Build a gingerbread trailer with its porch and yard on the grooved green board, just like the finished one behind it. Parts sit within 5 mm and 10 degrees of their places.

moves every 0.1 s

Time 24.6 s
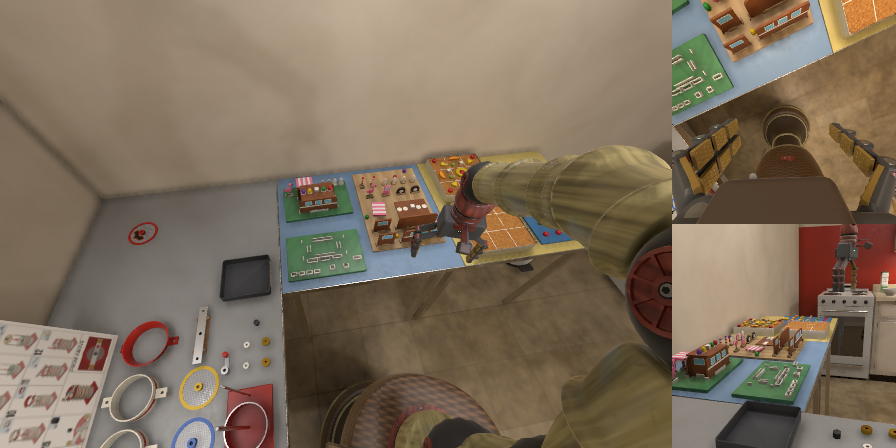C555 R570666340500600499598500480132e554535257

R501499499
B502498503
B507494511
B514487523
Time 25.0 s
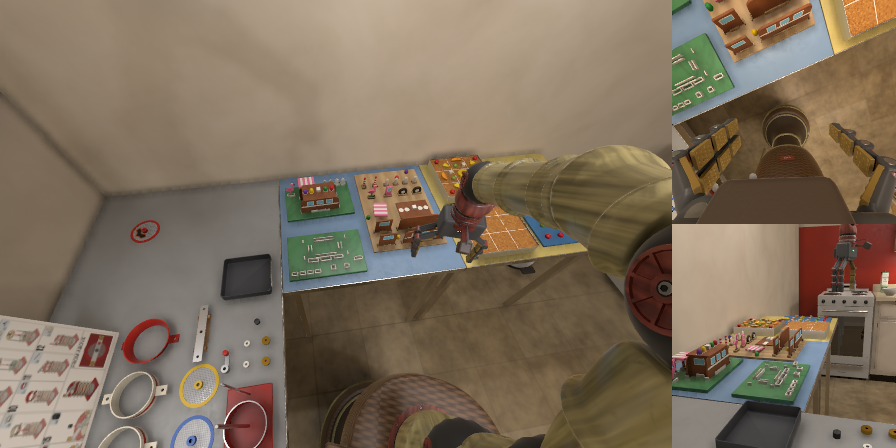C555 R570666341500600500598500480132e554535258

B521480534
R503499500 B527474545
B533470554
B539466562
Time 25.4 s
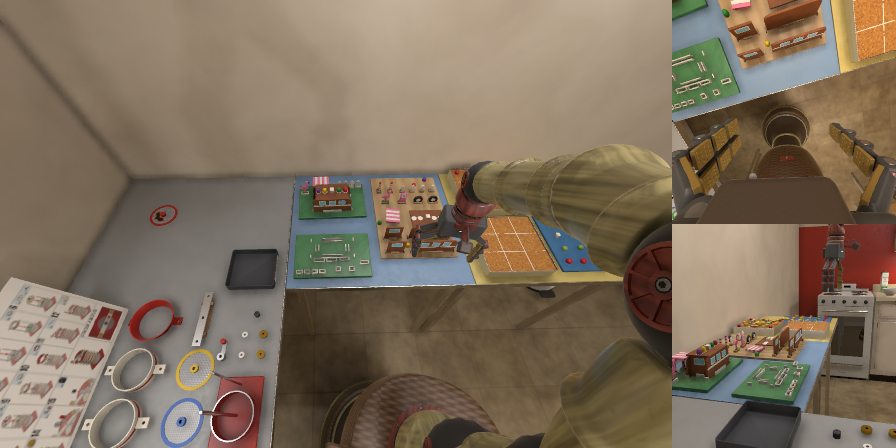C555 R570666341500600499598500480132e553535257

B543463567
B545461571
B545460572
B545460572
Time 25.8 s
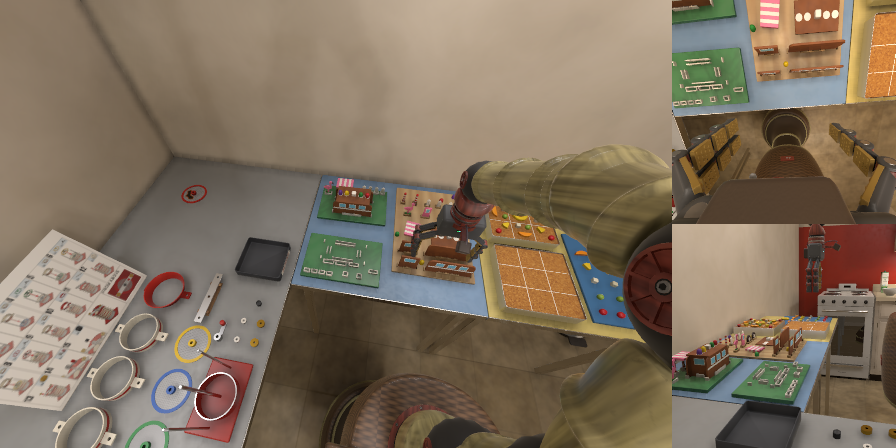C555 R570666341500600499598500480132e553535258

B544461570
B542464566
B538467560
B532471552
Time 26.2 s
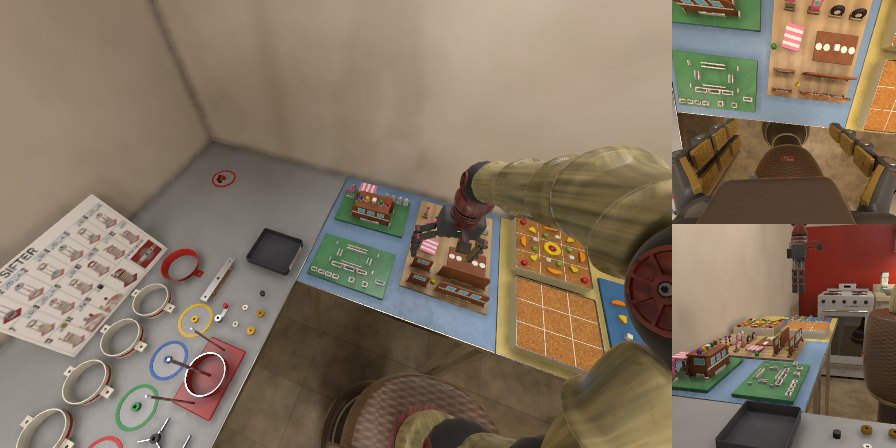C555 R569666340500600499598500480132e551535256

B526476542
B520482532
B513488520
B505495509
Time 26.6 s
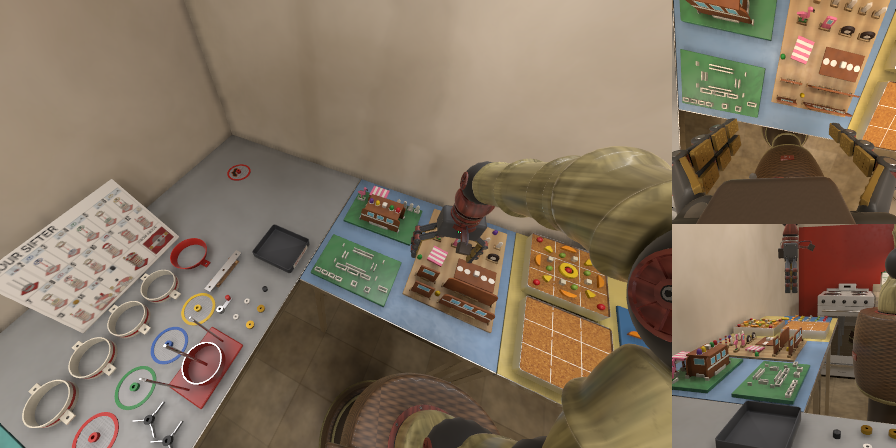C555 R569666339500600499598500480132e552535256

hold
hold
hold
hold
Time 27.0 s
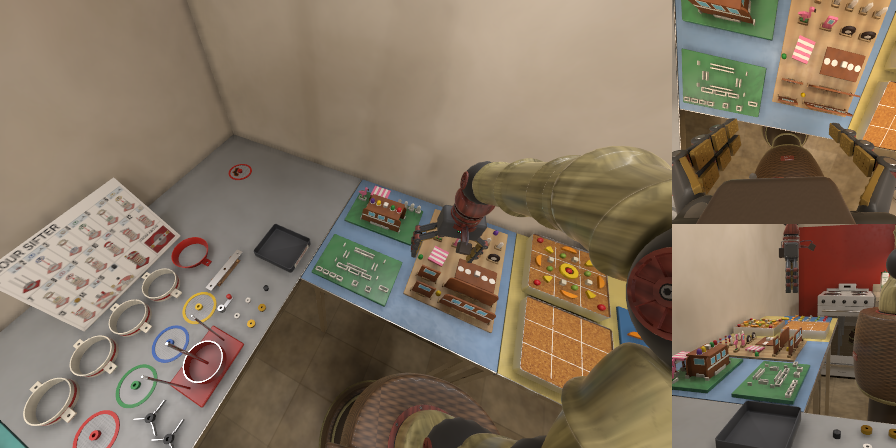C555 R570666340500600499598500480132e554535258

hold
hold
hold
hold
